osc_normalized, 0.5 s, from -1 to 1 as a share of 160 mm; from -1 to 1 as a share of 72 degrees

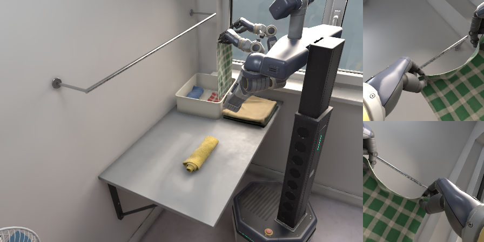R 544 -215 1253, 77 47 -44, 38 23 90, 0, tips 16 42 122, 16 54 124, 7 45 62, -10 43 56, -22 42 51. L 482 -38 1254, 89 11 -44, -44 -5 -90, 0, tips 14 -41 123, 17 -52 124, 6 -45 62, -10 -43 56, -22 -42 51. Base. Camera -543 1229 1808, 62 -55 -56, -70 -71 -7

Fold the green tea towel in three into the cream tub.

[-0.023, -0.005, -0.286, -0.025, 0.040, -0.002, 1.00, 0.000, 0.000, 0.000, 0.000, 0.000, 0.000, 0.000, 0.000, 0.000, 0.000, 0.000, 0.000, 0.000, 0.000, 0.000, -0.026, -0.007, -0.284, -0.003, 0.040, 0.007, 1.00, 0.000, 0.000, 0.000, 0.000, 0.000, 0.000, 0.000, 0.000, 0.000, 0.000, 0.000, 0.000, 0.000, 0.000, 0.000, 0.000, 0.000, 0.000]
